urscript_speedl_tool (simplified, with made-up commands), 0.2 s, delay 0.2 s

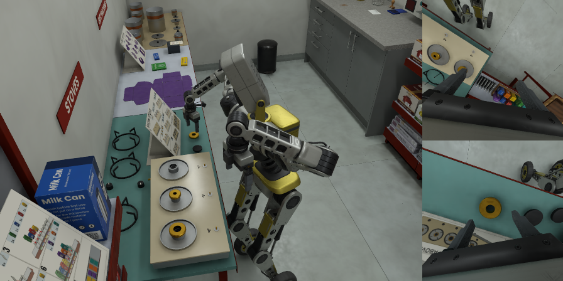R -187 1206 1706, 0 100 0, 62 0 -79, 82. L 39 795 832, 0 100 0, 46 0 -89, 110. Base. Camera 1285, -4 61 79, 100 6 0

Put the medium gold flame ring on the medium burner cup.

right: speedl(in_tool([0.003, -0.004, 0.017, 0.00, 0.00, 0.00]), a=5)
right: rq_move(65)
left: speedl(in_tool([0.000, 0.000, 0.000, 0.00, 0.00, 0.00]), a=5)
left: rq_move(0)
set_base([0.000, 0.000, 0.00])
